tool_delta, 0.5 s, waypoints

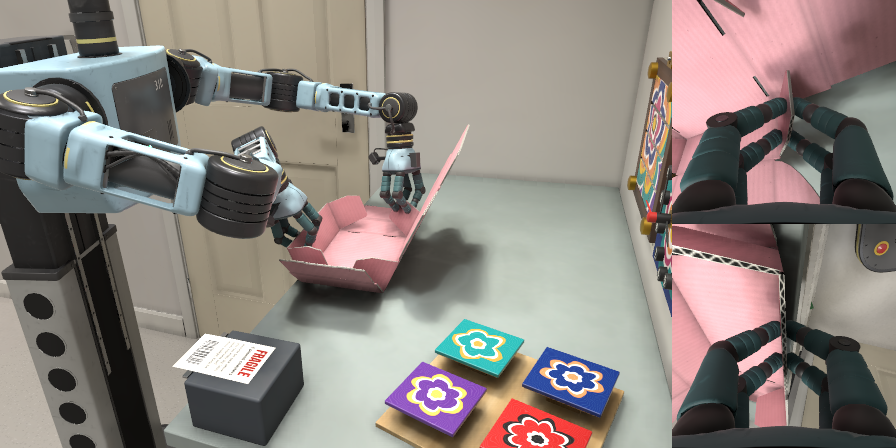R -84 466 968, 35 93 10, -90 31 30, 0, tips 18 -8 129, 19 5 129, -19 6 129, -19 -7 129. L 130 455 1107, 3 97 -24, 72 15 68, 0, tips 18 11 128, 19 -4 126, -19 -7 128, -19 7 127. Base. Camera 517, -2 40 91, 100 5 0

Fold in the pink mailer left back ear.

R500500500500500500500t500510495i501484491m501478486r501516492 L500466508506508421500t500493497i500509495m500515491r500491496 B500500500
